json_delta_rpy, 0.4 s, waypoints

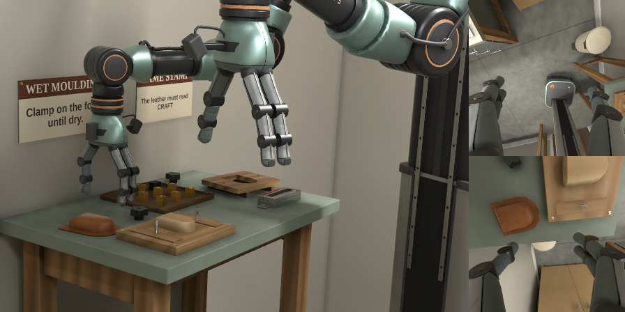R 484 -320 100, 0 0 -100, -30 95 0, 88, tips 0 -55 147, 12 49 148, -12 52 148. L 569 215 295, 0 0 -100, 0 -100 0, 126, tips 0 75 145, 12 -74 147, -12 -74 147. Base. Camera 1116 973 469, -57 -80 -20, -82 57 5

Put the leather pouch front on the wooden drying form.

{"right": {"position": {"x": -0.1, "y": -0.1, "z": 0.0}, "grip": 1.00, "thumb": {"thumb_x": 0.0, "thumb_y": -20.1, "thumb_z": -1.0}, "index": {"index_x": 0.0, "index_y": 23.1, "index_z": -1.2}, "middle": {"middle_x": 0.0, "middle_y": 21.1, "middle_z": -1.1}}, "left": {"position": {"x": 0.1, "y": 0.2, "z": -0.1}, "rotation": {"roll": 0.0, "pitch": -0.1, "yaw": 0.0}}, "base": {"forward": -0.1, "left": 0.0, "turn_left": 0.0}}
